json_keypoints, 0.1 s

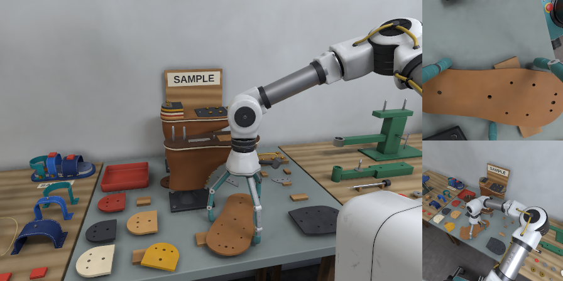R 486 7 17, -7 1 -100, -50 87 4, 148, tips 0 -80 200, 70 40 200, -70 41 200. Base. Camera -33 283 485, 87 -32 -38, -34 -94 0
{"arm": {"points": [494.3, 6.1, 136.6, 528.2, -65.9, 13.5, 444.5, 79.9, 20.2], "thumb": [0.0, -80.3, 199.7], "index": [69.7, 40.2, 199.9], "middle": [-69.8, 40.6, 199.8]}, "base": [0.0, 0.0, 0.000]}

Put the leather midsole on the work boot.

{"arm": {"points": [494.0, 6.0, 136.6, 523.9, -59.1, 13.9, 448.1, 72.8, 19.9], "thumb": [0.0, -70.6, 199.7], "index": [62.2, 35.6, 199.9], "middle": [-62.2, 35.5, 199.8]}, "base": [0.0, -0.1, 0.000]}
